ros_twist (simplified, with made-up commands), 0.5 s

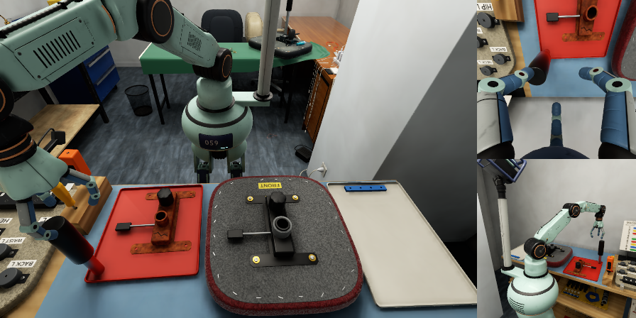R 596 -263 293, 0 0 -100, 48 87 0, 81, tips 0 -48 146, 42 24 146, -42 24 146. Base. Camera 863 74 679, -73 2 -68, 2 100 1

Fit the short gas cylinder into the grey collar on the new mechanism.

twist: {linear: {x: 0.014, y: -0.078, z: 0.002}, angular: {x: 0.00, y: 0.00, z: 0.00}}
gripper: {position: 0.081}
thumb: {thumb_x: 0.000, thumb_y: 0.000, thumb_z: 0.000}
index: {index_x: 0.000, index_y: 0.000, index_z: 0.000}
middle: {middle_x: 0.000, middle_y: 0.000, middle_z: 0.000}
cmd_vel: {linear: {x: 0.000, y: 0.000}, angular: {z: 0.000}}
